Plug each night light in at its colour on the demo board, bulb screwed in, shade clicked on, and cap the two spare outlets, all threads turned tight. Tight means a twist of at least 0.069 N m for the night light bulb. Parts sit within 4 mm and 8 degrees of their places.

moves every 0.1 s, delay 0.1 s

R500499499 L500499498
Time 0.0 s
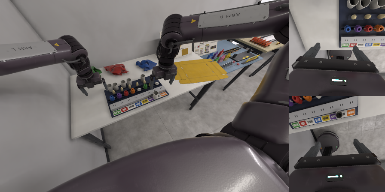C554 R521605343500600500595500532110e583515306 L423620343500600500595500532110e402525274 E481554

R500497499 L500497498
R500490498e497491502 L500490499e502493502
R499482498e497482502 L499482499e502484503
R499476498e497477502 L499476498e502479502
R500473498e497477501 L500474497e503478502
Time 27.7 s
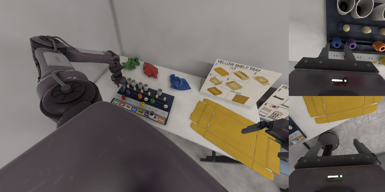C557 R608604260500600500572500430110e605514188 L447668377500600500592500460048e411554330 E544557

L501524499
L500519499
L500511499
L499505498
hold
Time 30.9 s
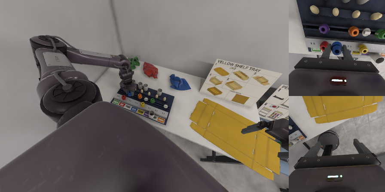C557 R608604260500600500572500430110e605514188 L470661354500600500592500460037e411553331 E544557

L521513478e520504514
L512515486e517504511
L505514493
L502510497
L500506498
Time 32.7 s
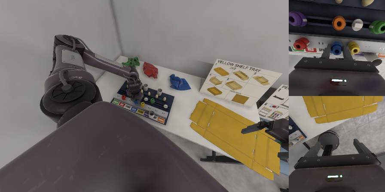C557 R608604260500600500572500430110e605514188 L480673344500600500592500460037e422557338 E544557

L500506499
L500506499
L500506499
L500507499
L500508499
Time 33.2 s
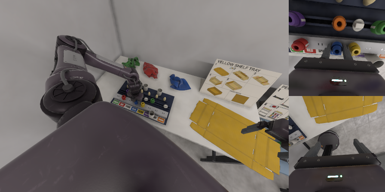C557 R608604260500600500572500430110e605514189 L480674345499600500592501460037e423557339 E544557

L500508499
hold
L500504499
L500502499
L500500499
L500498499
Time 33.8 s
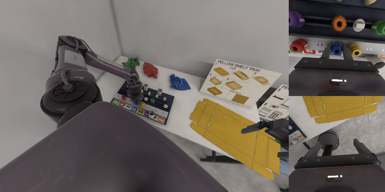C557 R608604260500600500572500430110e605514188 L480675344500600500592500460037e423557339 E544557

L500497499
hold
hold
L500499498
hold
hold
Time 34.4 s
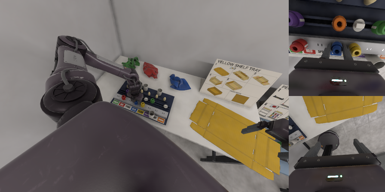C557 R608604260500600500572500430110e604514188 L480675344500600500592500460037e423557338 E544557

hold
L500499498500500500511
hold
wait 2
L499499499
hold
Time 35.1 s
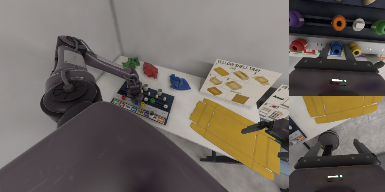C557 R608604260500600500572500430110e604514188 L480675344500600500592500460048e423557338 E544557

L500497500
L500492499
L499486500
L497479503
L493477508
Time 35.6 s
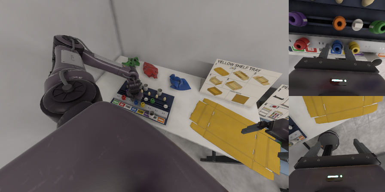C557 R608604260500600500572500430110e604514188 L479669345500600500592500460048e419556336 E544557

L486482518
L480488528
L474494535
L472498537
L474500534
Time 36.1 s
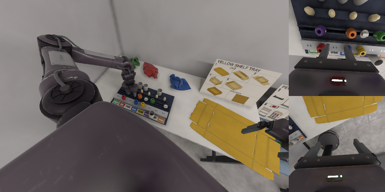C557 R608604260500600500572500430110e605514188 L468664361500600500592500460048e413554332 E544557

L480500527
L485501519
L490502513
L495502507
L498502502
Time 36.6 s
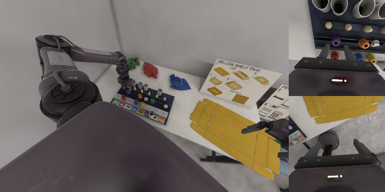C557 R608604260500600500572500430110e605514188 L461665371500600500592500460048e413554332 E544557

L499501499
hold
hold
L500505499
L500512499
L500519499
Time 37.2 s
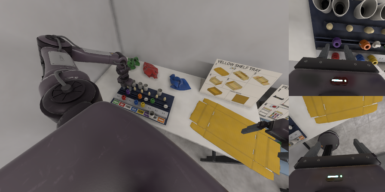C557 R608604260500600500572500430110e605514188 L460668372500600500592500460048e414554333 E544557

L499524499
L500520499
L500511498
L500504498e507499505
Le504499503
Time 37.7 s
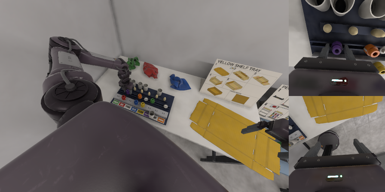C557 R608604260500600500572500430110e604514188 L460677371500600500592500460048e419556336 E544557

hold
L499499498500500500460
L500499499500500500460
L500499499500500500460
hold
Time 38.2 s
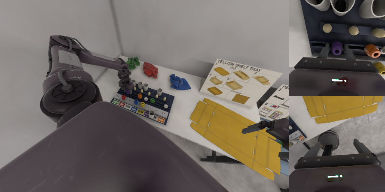C557 R608604260500600500572500430110e604513188 L460677372500600500592500460048e419556336 E544557

hold
L500499498500500500462
hold
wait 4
L500494499
L500488499
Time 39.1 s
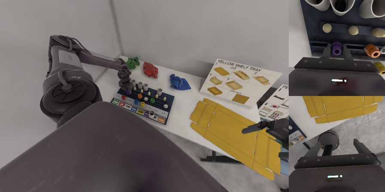C557 R608604260500600500572500430110e604514188 L460677372500600500592500460037e418556336 E544557

L501478498
L504470496
L511468489
L519471482
L529479475
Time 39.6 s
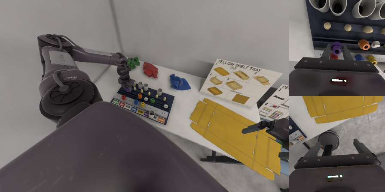C557 R608604260500600500572500430110e605514188 L464663369500600500592500460037e413553332 E544557

L536486469
L539493466
L540497465e524500516
L540499465e528501517
L540500466e532501518
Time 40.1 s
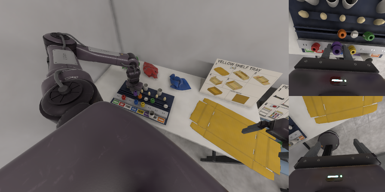C557 R608604260500600500572500430110e604514188 L484659352500600500592500460037e422554338 E544557

L539503465
L538505467
L532512472
L524517478
L514518487
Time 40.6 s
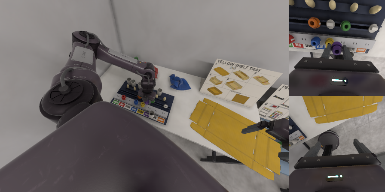C557 R608604260500600500572500430110e604514188 L502662336500600500592500460037e438556345 E544557

L505516494
L501512498
L499507499
hold
hold
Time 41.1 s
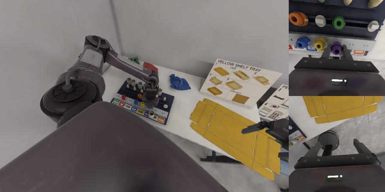C557 R608604260500600500572500430110e604514188 L506670332500600500592500460037e444561346 E544557

hold
hold
hold
L499500500
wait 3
L500500499
L500502499
L499504499
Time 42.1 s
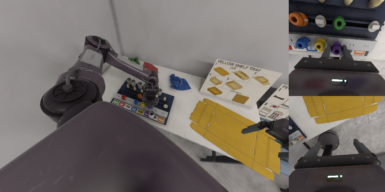C557 R608604260500600500572500430110e604514188 L506670333500600500592500460037e445561346 E544557

L499505499
L500505499
L499504499
L499505499
L499506499
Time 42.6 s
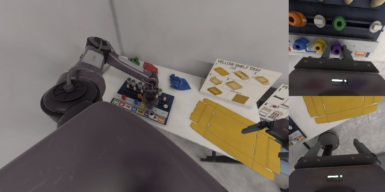C557 R608604260500600500572500430110e604514188 L506672333500600500592500460037e445562346 E544557

L499506499
L499507499
L499508499
L499509499
L499508499
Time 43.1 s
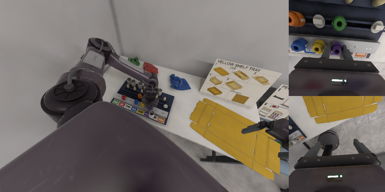C557 R608604260500600500572500430110e604514189 L506675333500600500592500460037e446563346 E544557

hold
L499505499
L499503499
L499501499
L499499499
L499498499
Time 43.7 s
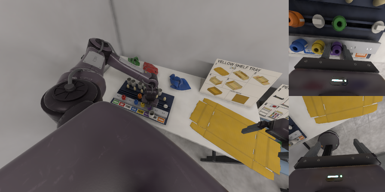C557 R608604260500600500572500430110e604514188 L506675333500600500592500460037e446563346 E544557

Le504497501
hold
hold
L500498499500500500511
hold
hold
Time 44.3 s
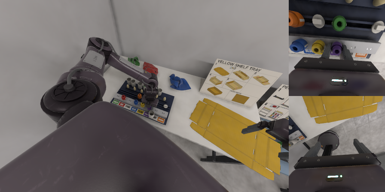C557 R608604260500600500572500430110e604514188 L506675333500600500592500460037e446562345 E544557

hold
hold
hold
L499499499
L499494500
L499488500
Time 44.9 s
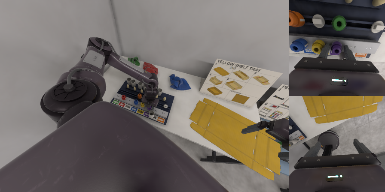C557 R608604260500600500572500430110e604514188 L506674333500600500592500460048e446562346 E544557

L499482500
L497478501
L492481510
L484487520
L476492532
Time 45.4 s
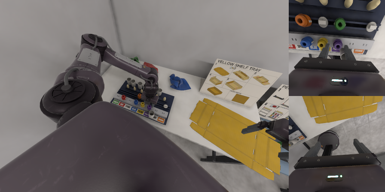C557 R608604260500600500572500430110e604514188 L503665336500600500592500460048e438558345 E544557

L471496539e476492493
L471498538e482492494
L475500534
L480502526
L486503518
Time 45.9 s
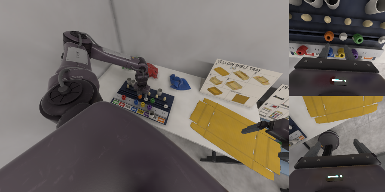C557 R608604260500600500572500430110e604514188 L491663354500600500592500460048e429555341 E544557

L492503510
L496503504
L498502501
hold
hold
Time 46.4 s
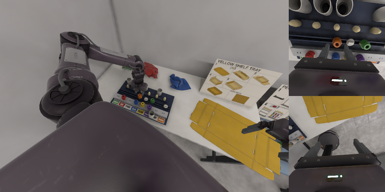C557 R608604260500600500572500430110e604514188 L486665360500600500592500460048e427555341 E544557

hold
hold
hold
L501499498
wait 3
L499505499
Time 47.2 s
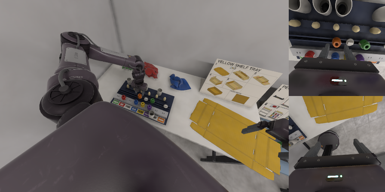C557 R608604260500600500572500430110e604514188 L487665360500600500592500460048e428555341 E544557

L499512499
L499519499
L499524499
L500520498
L500512498
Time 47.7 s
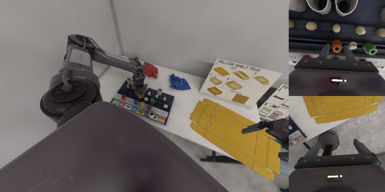C557 R608604260500600500572500430110e604514188 L487676360500600499592500460048e432559342 E544557

L500504499
hold
hold
L500499499500500500460
L500499499500500500460
L500499499500500500460
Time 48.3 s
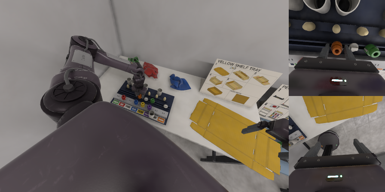C557 R608604260500600500572500430110e604514188 L487677360500600500592500460048e432559342 E544557

hold
hold
L500499499501500500461
hold
L499499499500500500500
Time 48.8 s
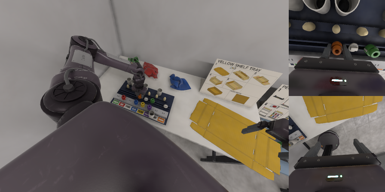C557 R608604260500600500572500430110e604514188 L487677360500600500592500460037e432559342 E544557

hold
hold
hold
L500494498
L501487498
L503478497
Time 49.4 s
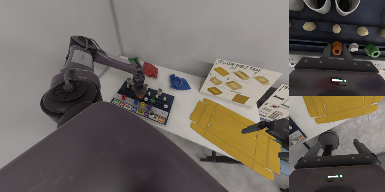C557 R608604260500600500572500430110e604514188 L487676360500600500592500460037e431559342 E544557

L507472493
L517474485e505491503
L527480476
L537487469
L542493464
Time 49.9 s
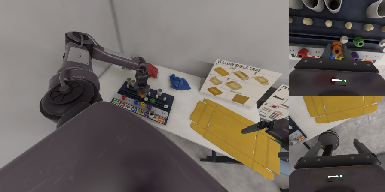C557 R608604260500600500572500430110e605514188 L494664354500600500592500460037e432556343 E544557

L542497463e540506510
L542499463e545506508
L542500463e548508505
L541501463e548508502
L537504467e544508499
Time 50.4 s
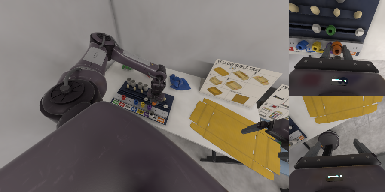C557 R608604260500600500572500430110e604514188 L520663332500600500592501460037e459560347 E544557

L532507472
L522511480
L512513489
L504511495
L500507499
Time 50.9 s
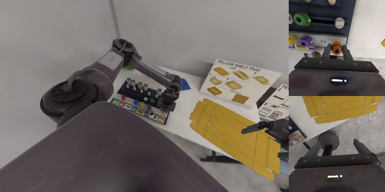C557 R608604260500600500572500430110e604514188 L532668321499600500592501460037e471564345 E544557

hold
hold
hold
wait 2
L499500500
L498500500
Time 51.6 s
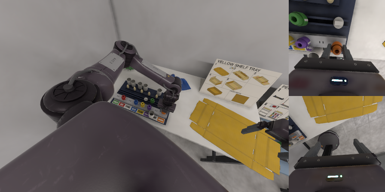C557 R608604260500600500572500430110e604514188 L533670321500600500592500460037e472565345 E544557

L498500500
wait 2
L499500499
L499502499
L499504500
L499505500
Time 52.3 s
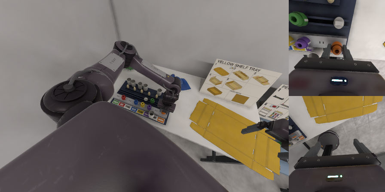C557 R608604260500600500572500430110e604514188 L532671321500600500592500460037e472566345 E544557

L499505500
L499504500
L499505500
L499507500
L499507500
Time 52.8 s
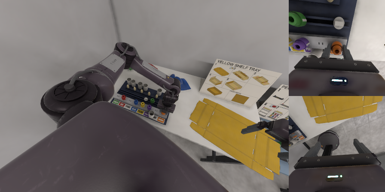C557 R608604260500600500572500430110e604514188 L533673321500600500592500460037e473568344 E544557

L499507500
L499508500
L499509500
L499508500
hold
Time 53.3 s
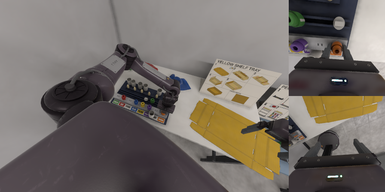C557 R608604260500600500572500430110e604514189 L533675322500600500592500460037e473568344 E544557

hold
L499503500
L499501500
L499499500
L499498500
hold
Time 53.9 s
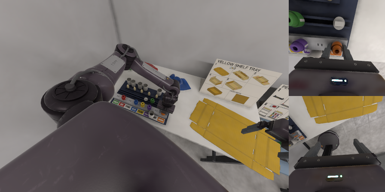C557 R608604260500600500572500430110e604514188 L532675321500600500592500460037e472568344 E544557

hold
L499498500500500500511
hold
hold
hold
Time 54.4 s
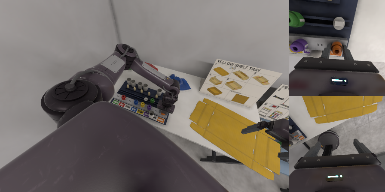C557 R608604260500600500572500430110e604514188 L532675321500600500592500460048e472568344 E544557

hold
L499500499
L499497499
L499492499
L499485500e499489503
L498478500e498488503
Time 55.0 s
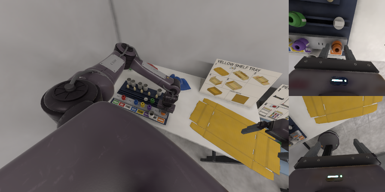C557 R608604260500600500572500430110e604514188 L532672321500600500592500460048e472568344 E544557

L494478505e492492503
L488484515e483492504
L480490527e476492504
L472495536e468490504
L469498539
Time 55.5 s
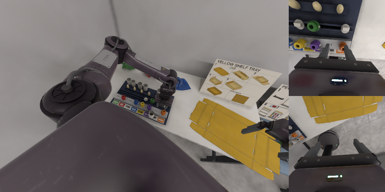C557 R608604260500600500572500430110e604514188 L524663332500600500592500460048e460560347 E544557

L472499538
L477501530
L483502522
L489503514
L494504507
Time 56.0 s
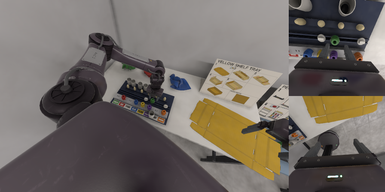C557 R608604260500600500572500430110e604514188 L514664347500600500592500460048e450559347 E544557

L497504503
hold
hold
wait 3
L500499498
hold
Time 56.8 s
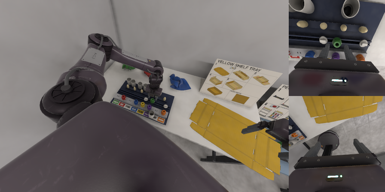C557 R608604260500600500572500430110e604514188 L513665349500600500592500460048e449559346 E544557

hold
hold
L499505499
L499512499
L500520499e510507500
L500524499e512508500
